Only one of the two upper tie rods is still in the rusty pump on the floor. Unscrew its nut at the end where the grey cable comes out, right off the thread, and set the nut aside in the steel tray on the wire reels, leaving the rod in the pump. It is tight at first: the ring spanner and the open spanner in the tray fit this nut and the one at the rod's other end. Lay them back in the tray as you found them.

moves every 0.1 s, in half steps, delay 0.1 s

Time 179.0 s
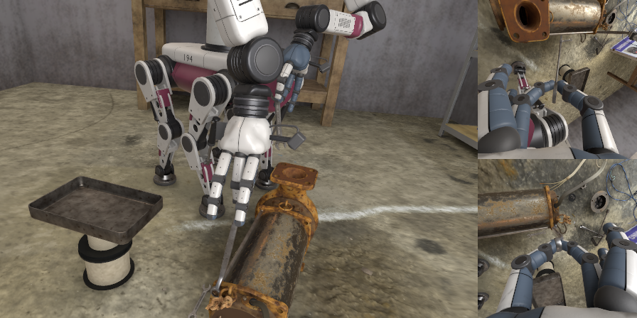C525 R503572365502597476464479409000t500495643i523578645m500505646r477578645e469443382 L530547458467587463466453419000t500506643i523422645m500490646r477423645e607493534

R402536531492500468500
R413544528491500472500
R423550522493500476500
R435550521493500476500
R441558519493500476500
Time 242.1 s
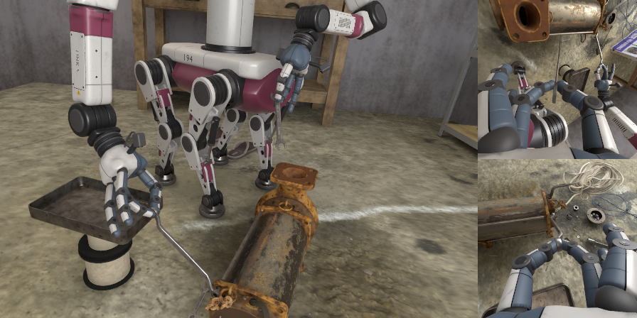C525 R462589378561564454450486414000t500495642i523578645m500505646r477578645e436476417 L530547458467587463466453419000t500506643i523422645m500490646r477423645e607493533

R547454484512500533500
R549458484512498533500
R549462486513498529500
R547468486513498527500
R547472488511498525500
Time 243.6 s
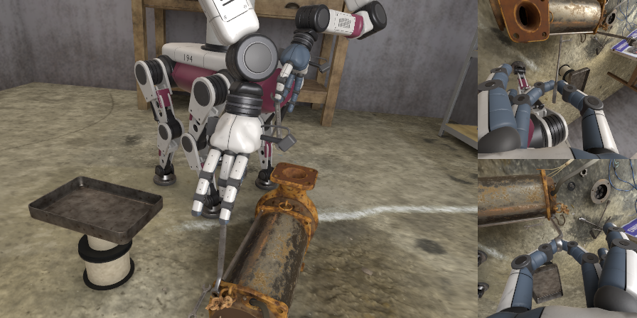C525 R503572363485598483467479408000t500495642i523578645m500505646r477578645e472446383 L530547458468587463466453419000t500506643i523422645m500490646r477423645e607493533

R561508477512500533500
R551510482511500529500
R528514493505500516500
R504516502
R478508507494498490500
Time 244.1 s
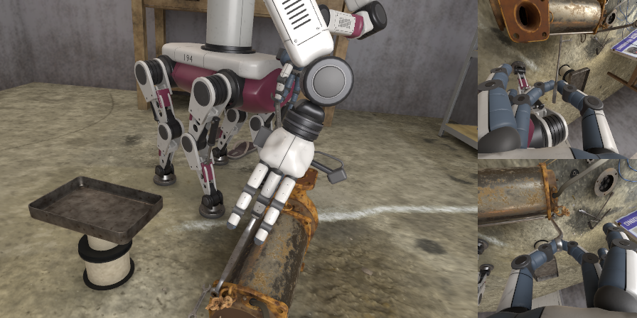C525 R513574359467594491471480406000t500495642i523578645m500505646r477578645e492454386 L530547458467587463466453419000t500506643i523422645m500490646r477423645e607493533

R455502514491498480500
R437500519489500469500
R431504525488500463500
R429508527488500461500
R427514529488500461500
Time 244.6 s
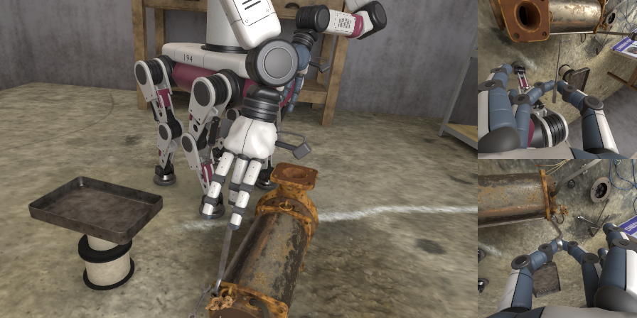C525 R500572364491598480466478408000t500495642i523578645m500506646r477578645e468445383 L530547458467587463466453419000t500506643i523422645m500490646r477423645e607493533

R429520527488500461500
R431524527488500461500
R437528523488500463500
R443532519490500465500
R451534516490500467500
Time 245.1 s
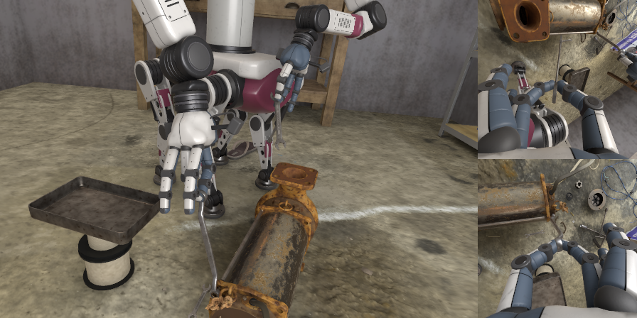C525 R485574370519593470460479411000t500495642i523578645m500506646r477578645e445446391 L530547458467587463466453419000t500506643i523422645m500490646r477423645e607493533

R457534514491500470500
R461534514491500472500
R463538514491498472500
R463540514489500471500
R463544514489500471500
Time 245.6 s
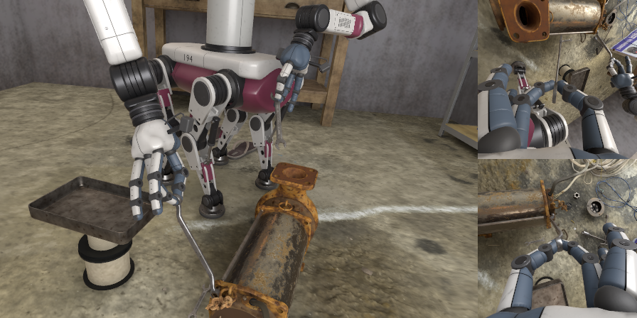C525 R472580374543581461455482413000t500495642i523578645m500506646r477578645e430456405 L530547458467587463466453419000t500506643i523422645m500490646r477423645e607493533

R465548514490500467500
R465554516490500465500
R469554515490500465500
R479548511489500471500
R494532508495500482500
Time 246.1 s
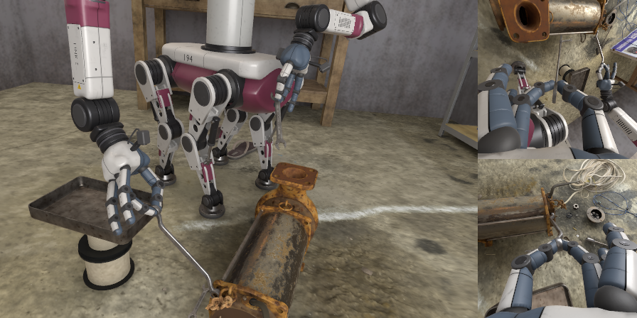C525 R462590378562564454451486414000t500495642i523578645m500506646r477578645e434472414 L530547458467587463466453419000t500506643i523422645m500490646r477423645e607493533

hold
hold
hold
R506502500
R502494500502500502500
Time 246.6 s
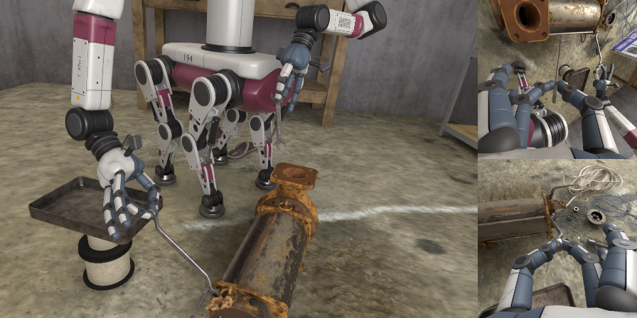C525 R460592378565560453450487414000t500495642i523578645m500506646r477578645e438480421 L530547458467587463466453419000t500506643i523422645m500490646r477423645e607493533

R512482495504500510500
R527468489509500520500
R539458486513500529500
R547454484512500535500
R549456482512498533500
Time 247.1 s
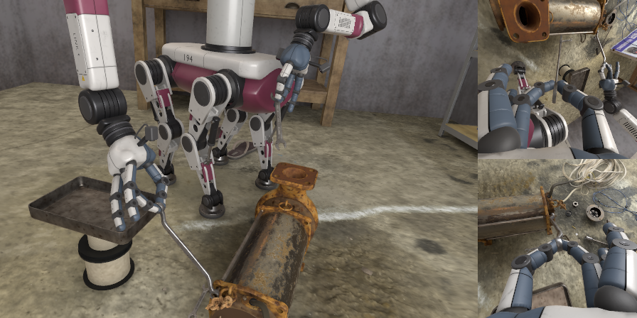C525 R467584375551574457452483414000t500495642i523578645m500506646r477578645e431461408 L530547458467587463466453419000t500506643i523422645m500490646r477423645e607493533

R547462486513498529500
R547468486513498527500
R547474488511498527500
R547476486511498525500e540466454
R545478484511500527500
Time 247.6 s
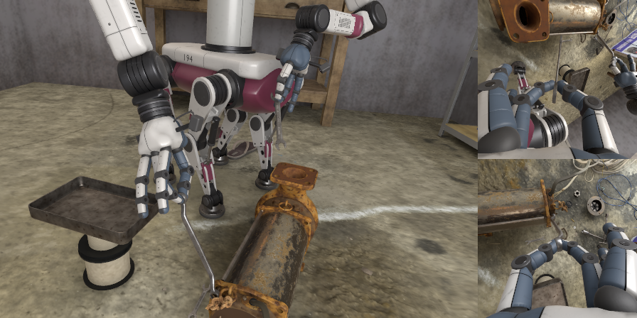C525 R478577372533588465457481412000t500495642i523578645m500506646r477578645e432451401 L530547458468587463466453419000t500506643i523422645m500490646r477423645e607493533

R547480482511500529500
R551484482511500531500
R555486479512500533500
R561488475514500537500
R565492473514500539500
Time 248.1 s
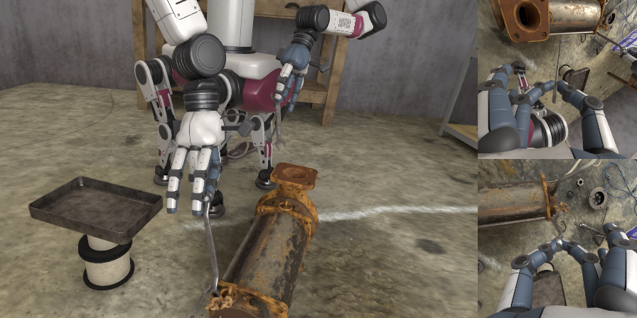C525 R493572367505597476462480410000t500495642i523578645m500506646r477578645e454444386 L530547458468587463466453419000t500506643i523422645m500490646r477423645e607493533

R567496471514500539500
R565502471512500539500e629516486
R565506473512500539500e622532502
R561508479512500535500
R551510484511500529500
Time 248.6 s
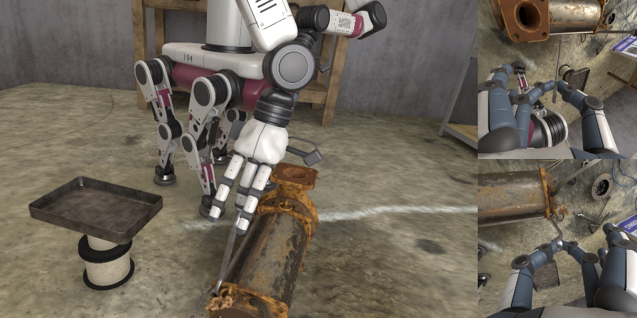C525 R509572360473596488469480407000t500495642i523578645m500506646r477578645e485449383 L530547458467587463466453419000t500506643i523422645m500490646r477423645e607493533

R528514493505500516500
R504516500500500504500
R476508507494498490500
R453502514491498480500
R437500521489500471500
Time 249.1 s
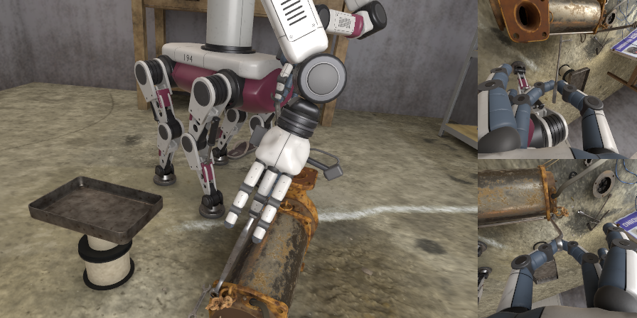C525 R509573360473596487470479407000t500495642i523578645m500506646r477578645e486449384 L530547458467587463466453419000t500506643i523422645m500490646r477423645e607493533

R431504525490500465500
R427508527488500461500
R427514529488500461500
R429520529488500461500
R431524527488500461500
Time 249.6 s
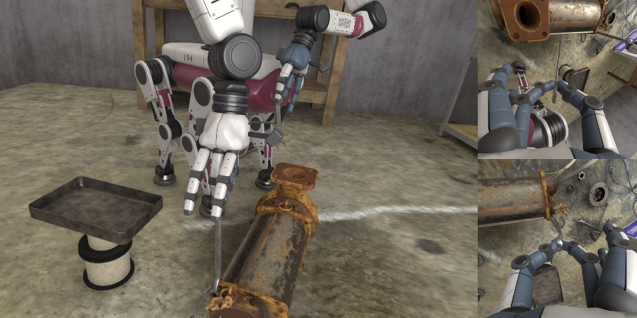C525 R495572366501597476464478409000t500496642i523578645m500506646r477578645e463444384 L530547458467587463466453419000t500506643i523422645m500490646r477423645e607493533

R437530523490500463500
R443532519490500465500
R449532518490500467500
R455534516491500470500
R459536514491500472500
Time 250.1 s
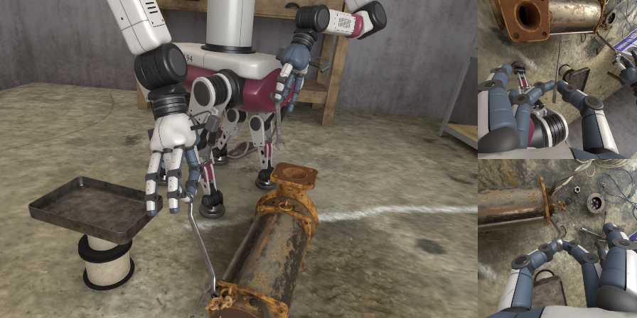C525 R478576371531588465457480412000t500496642i523578645m500506646r477578645e435450398 L530547458467587463466453419000t500506643i523422645m500490646r477423645e607493533

R461538514491500472500
R461542516491500472500
R463546516491500470500
R463550516490500465500t500524484
R465554516488498465500
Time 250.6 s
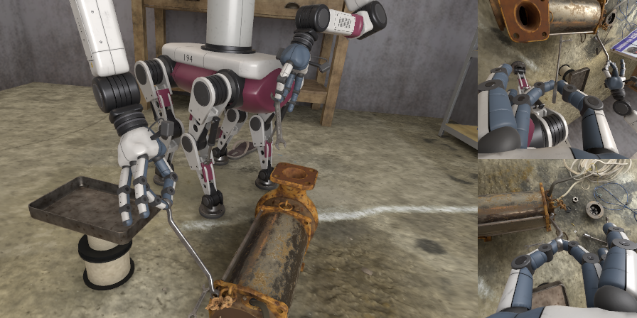C525 R466584375552573457452484414000t500496642i523578645m500506646r477578645e431463409 L530547458467587463466453419000t500506643i523422645m500490646r477423645e607493533

R471554515490498467500
R481546513493500474500
R498528508497500486500
hold
hold
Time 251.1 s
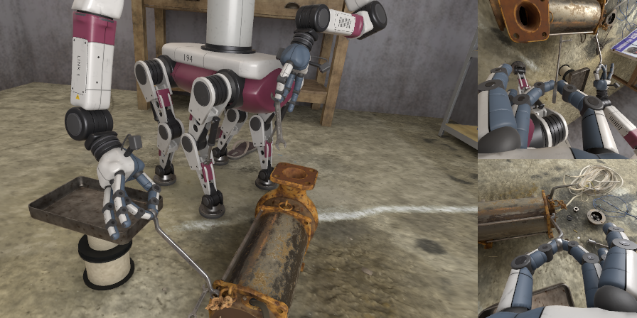C525 R460591378565560453450486414000t500496642i523578645m500506646r477578645e438480420 L530547458468587463466453419000t500506643i523422645m500490646r477423645e607493533

hold
R506502500502500498500
R502496500502500500500
R510482494506500510500
R525468489509500522500
R539456486513500531500
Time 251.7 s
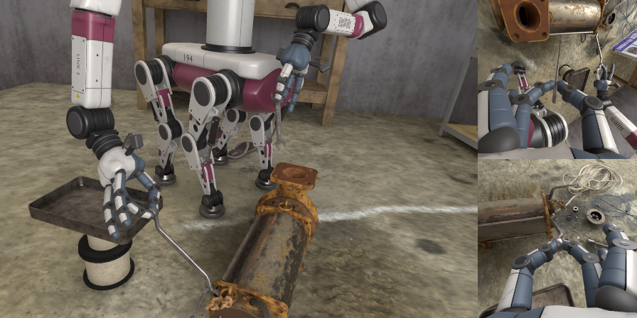C525 R461590378563562453450486415000t500496642i523578645m500506646r477578645e436476417 L530547458467587463466453419000t500506643i523422645m500490646r477423645e607493533

R547454486514498533500
R549458484514498533500
R547464484513498531500
R547468486511498527500
R547472488511498525500
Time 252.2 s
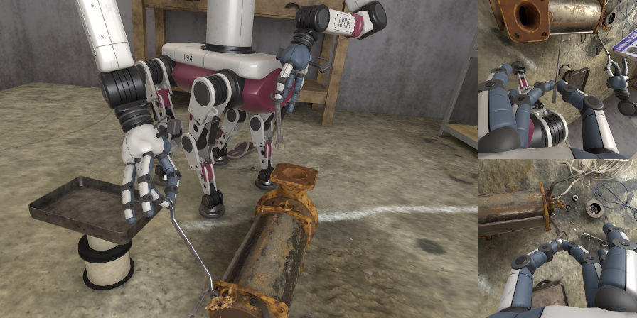C525 R473579373540583461455481413000t500496642i523578645m500506646r477578645e431453403 L530547458467587463466453419000t500506643i523422645m500490646r477423645e607493533

R545476486511500525500
R545480484511500527500
R547482482511500529500
R551484482513500531500
R555486479512500535500
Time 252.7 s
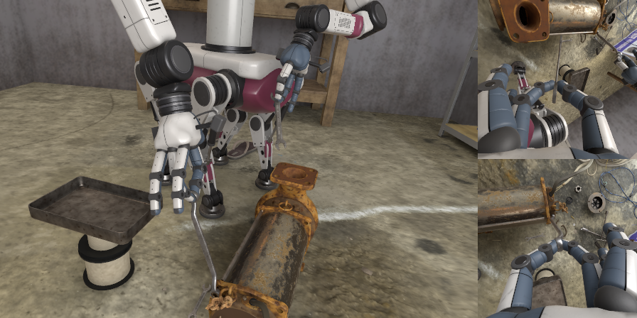C525 R484574370522592469459480411000t500496642i523578645m500506646r477578645e439447394 L530547458468587463466453419000t500506643i523422645m500490646r477423645e607493533

R561488475514498537500
R565492473514500539500
R567498473514500539500
R567502473512500539500
R565506473512500539500
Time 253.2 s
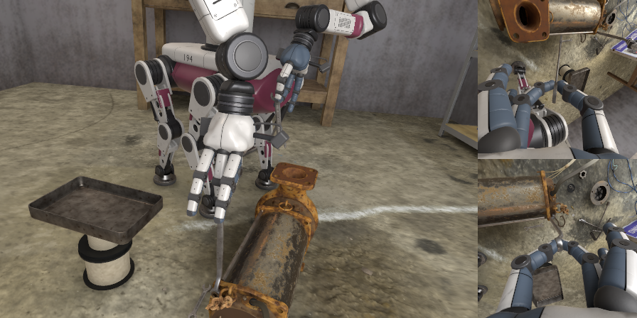C525 R499571364492598481466480408000t500496642i523578645m500506646r477578645e465445384 L530547458468587463466453419000t500506643i523422645m500490646r477423645e607493533

R559508479512500535500
R551510484511500529500
R528516493505500516500
R504518500
R476508507494500492500
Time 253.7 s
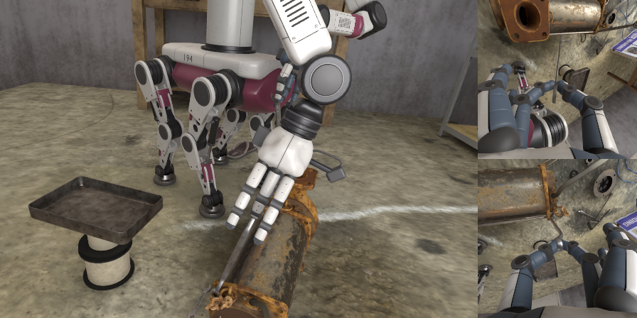C525 R513574359467594491471480406000t500496642i523578645m500506646r477578645e492454386 L530547458467587463466453419000t500506643i523422645m500490646r477423645e607493533

R455502514491500480500
R437500521489500469500
R429504525488500465500
R427508529488500463500
R427514529488500461500
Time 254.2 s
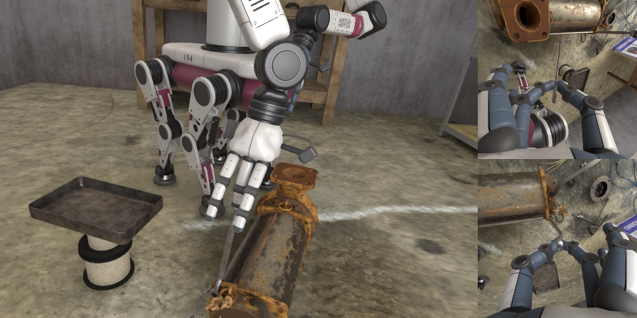C525 R501572363488597481467478408000t500496642i523578645m500506646r477578645e468445383 L530547458467587463466453419000t500506643i523422645m500490646r477423645e607493533

R429520529488500461500
R431526527488500461500
R437530523490500463500
R443532519490500465500
R451534516492500468500
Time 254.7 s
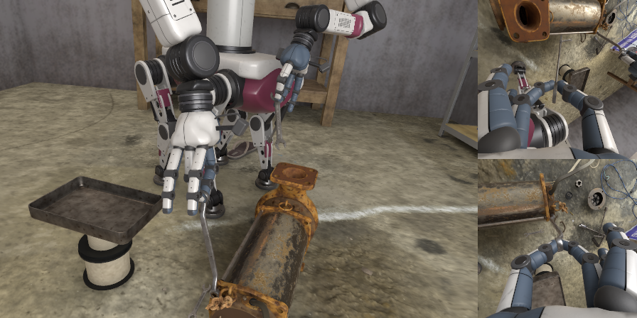C525 R485574369519593469460479411000t500496641i523578645m500506646r477578645e441447393 L530547458467587463466453419000t500506643i523422645m500490646r477423645e607493533

R455534516491500470500t500524485
R461536514491500472500
R463538514491500474500
R463540514491500474500
R465544514491500472500
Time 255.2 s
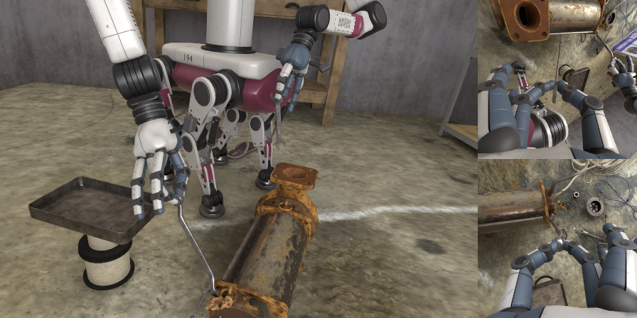C525 R473579373541583461455481413000t500496641i523578645m500506646r477578645e430456405 L530547458467587463466453419000t500506643i523422645m500490646r477423645e607493533

R465548514490500467500
R463554516488500465500
R469556515490500465500
R479548513491500472500
R496532508495500484500
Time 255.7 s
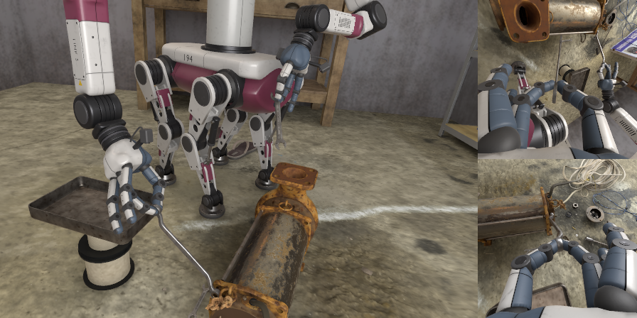C525 R462589377560565454451486414000t500496641i523578645m500506646r477578645e434472415 L530547458467587463466453419000t500506643i523422645m500490646r477423645e607493533

R506516502498500494500
hold
hold
R506502500
R502496498502500500500
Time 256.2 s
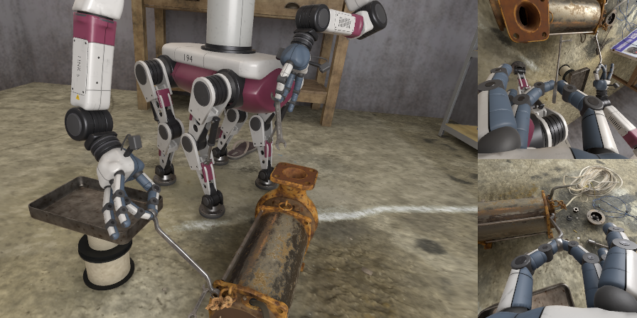C525 R460592378565560453450486414000t500496642i523578645m500506646r477578645e438480421 L530547458467587463466453419000t500506643i523422645m500490646r477423645e607493533

R510484494506500510500
R525468489509500522500
R539456484513500531500
R547454484514500533500
R549458484512500533500
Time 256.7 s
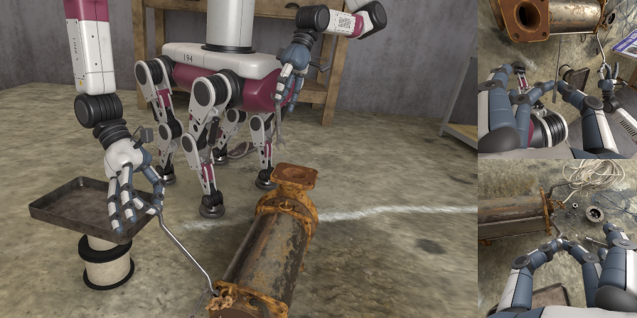C525 R466585375554572456452484414000t500496642i523578645m500506646r477578645e431462408 L530547458467587463466453419000t500506643i523422645m500490646r477423645e607493533

R547464486513498529500
R547468488513498527500
R547472488511498525500
R545476488511498525500e538466456
R545478484511500527500
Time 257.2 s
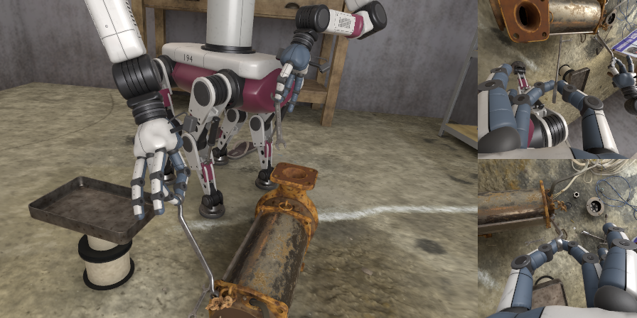C525 R476577372536586464456481412000t500495642i523578645m500506646r477578645e432452401 L530547458467587463466453419000t500506643i523422645m500490646r477423645e607493533

R547480482511500529500
R549484482513500531500t500524484
R555486479512500533500
R561488475512500537500
R565492473514500539500
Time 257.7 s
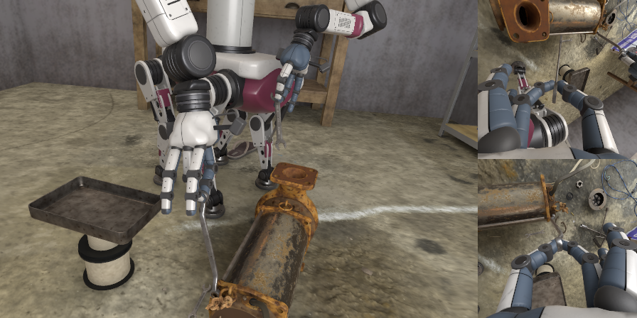C525 R489572368513596473461480410000t500495642i523578645m500506646r477578645e448445389 L530547458468587463466453419000t500506643i523422645m500490646r477423645e607493533

R567496473514500539500e628502470
R567502473514500539500e629516484
R565506475512500539500e626530498
R561508477512500535500
R553510482511500529500
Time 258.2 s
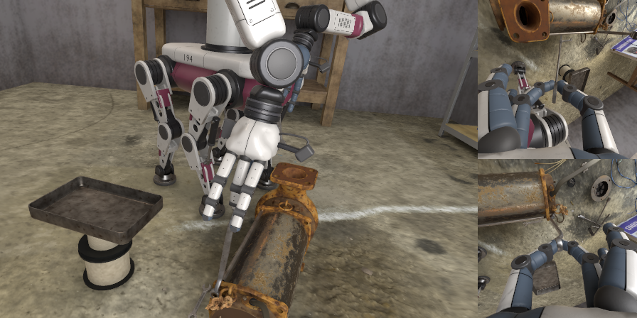C525 R505572361480597485468479408000t500496642i523578645m500506646r477578645e480446382 L530547458467587463466453419000t500506643i523422645m500490646r477423645e607493533

R532514494507500518500
R508518502502500506500
R478508507496500492500
R455502514491500480500
R439500519489500471500
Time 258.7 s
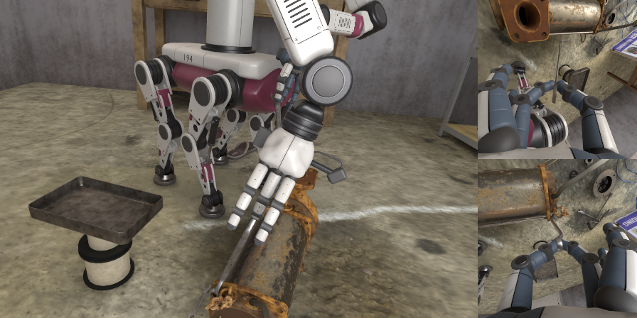C525 R512574359469594489470480407000t500496642i523578645m500506646r477578645e491452385 L530547458467587463466453419000t500506643i523422645m500490646r477423645e607493533

R431504525490500465500
R427508527488500461500
R425514529488500461500
R429520529488500461500
R431524529488500461500
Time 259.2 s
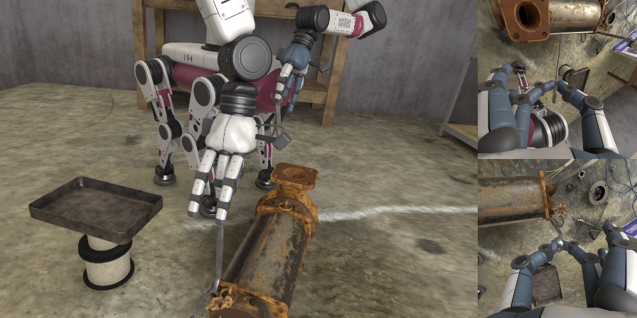C525 R496572364497597478465478409000t500496641i523578645m500506646r477578645e464443383 L530547458467587463466453419000t500506643i523422645m500490646r477423645e607493533

R437530525490500463500
R443532521490500465500
R449534518492500468500
R455534514491498470500
R461534514491498472500
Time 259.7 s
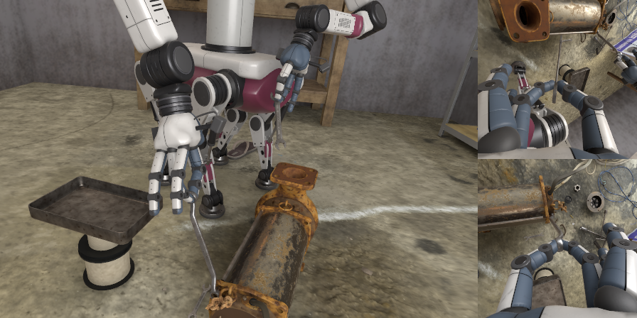C525 R480576371528590466458480412000t500496641i523578645m500506646r477578645e435450398 L530547458467587463466453419000t500506643i523422645m500490646r477423645e607493533

R463538514491500472500
R463540514491500472500
R463544516491500472500
R463550516490500467500
R465554516490500463500
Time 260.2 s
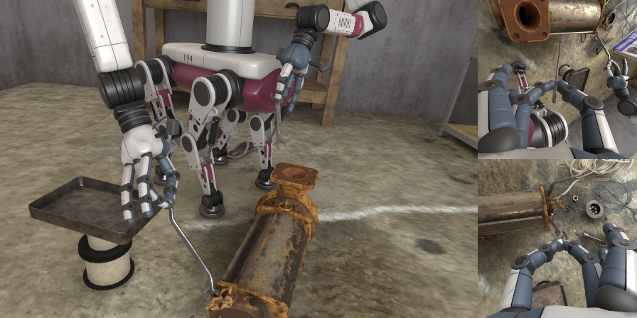C525 R468583374549576458453483413000t500496641i523578645m500506646r477578645e431462408 L530547458467587463466453419000t500506643i523422645m500490646r477423645e607493533

R471554515490500465500
R479548513491500472500
R494532510495500484500
R506516504
hold
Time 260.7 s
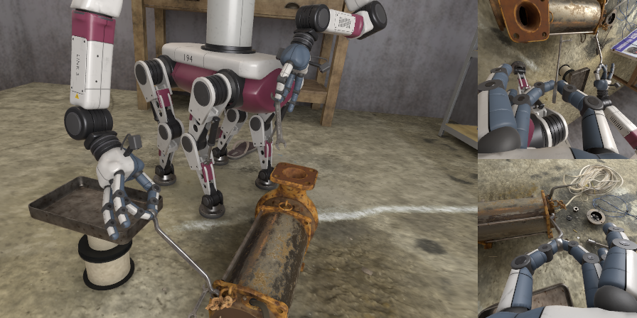C525 R460592378565560453450487414000t500496641i523578645m500506646r477578645e438481421 L530547458468587463466453419000t500506643i523422645m500490646r477423645e607493533

hold
R504502500
R502496500
R510482494506500510500
R525468489509500522500
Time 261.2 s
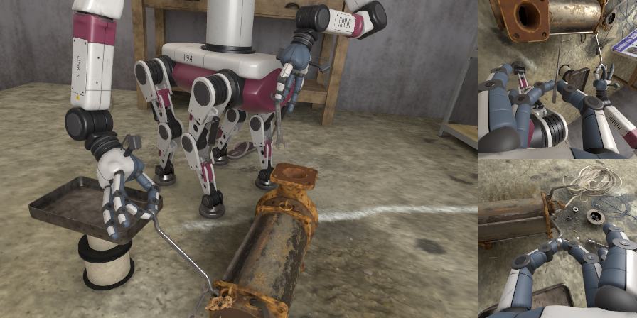C525 R460591378565560453450487415000t500496642i523578645m500506646r477578645e438480420 L530547458467587463466453419000t500506643i523422645m500490646r477423645e607493533

R539456484513500531500
R547452484514498533500
R549456484514498533500
R547464484513498531500
R545468486511498527500
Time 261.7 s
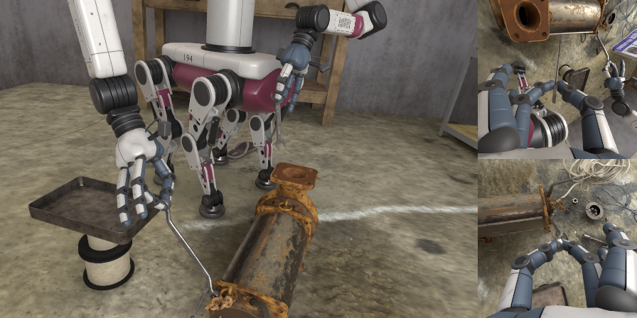C525 R469582374547578459453482413000t500496642i523578645m500506646r477578645e430458406 L530547458467587463466453419000t500506643i523422645m500490646r477423645e607493533

R545474488511498525500
R543478488511500525500
R543480484511500527500
R547482482511500529500
R549482480511500531500
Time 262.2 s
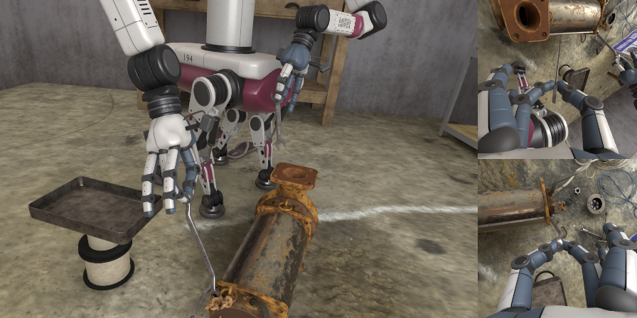C525 R481575370527590467458481411000t500496642i523578645m500506646r477578645e436448397 L530547458468587463466453419000t500506643i523422645m500490646r477423645e607493533

R555486479512500533500
R561488477514500537500
R565492475514500539500
R565496473514500539500
R565502473512500539500
